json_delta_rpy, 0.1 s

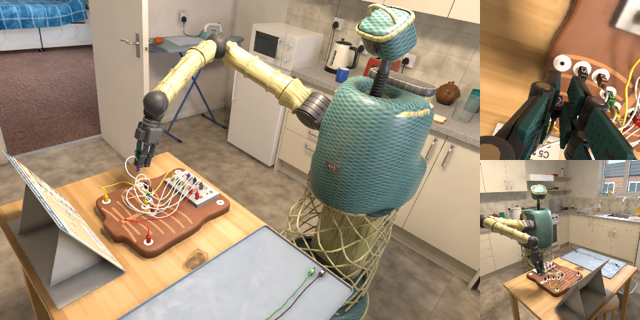R 734 -474 136, 26 4 -96, -10 99 1, 11. Base. Camera 1241 535 846, -61 -60 -51, -75 65 12

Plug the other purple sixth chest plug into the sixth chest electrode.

{"arm": {"position": {"x": 0.4, "y": -0.1, "z": -0.7}, "grip": 0.05}}
